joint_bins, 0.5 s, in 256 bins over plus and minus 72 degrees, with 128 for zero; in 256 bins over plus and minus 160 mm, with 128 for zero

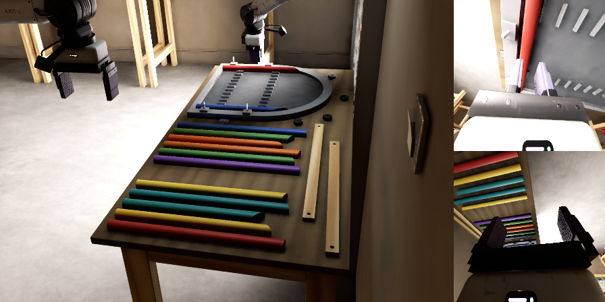R joints 65 7 -85 93 65 -92 84, 442 74 297, 0 0 -100, 0 -100 0, 94. L joints -49 39 -89 79 -53 -54 37, -426 260 76, -15 0 -99, 99 0 -15, 24. Torso joints 619. Base. Camera 1254 589 669, -83 -23 -50, -24 97 -6

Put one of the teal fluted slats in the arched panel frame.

128 128 128 128 128 128 128 255 139 145 131 167 149 119 102 82 128 128 128 128
